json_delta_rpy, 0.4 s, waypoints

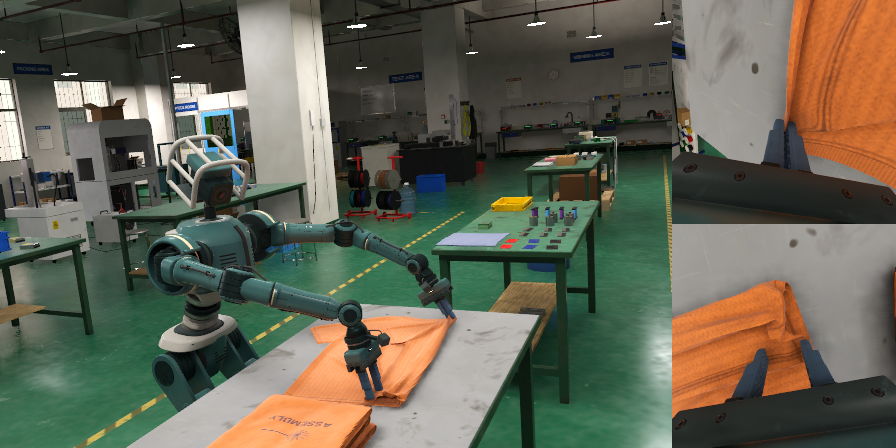R 667 -217 826, 24 0 -97, -2 -100 0, 42. L 684 392 824, 51 1 -86, -86 1 -51, 3. Base. Camera 1319 -1560 1512, -46 87 -16, 89 46 -9

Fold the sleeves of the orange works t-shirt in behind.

{"right": {"position": {"x": 1.7, "y": 0.7, "z": -5.1}}, "left": {"position": {"x": 0.2, "y": 0.3, "z": -0.2}, "rotation": {"roll": 0.1, "pitch": -0.1, "yaw": 0.0}, "grip": 0.04}}
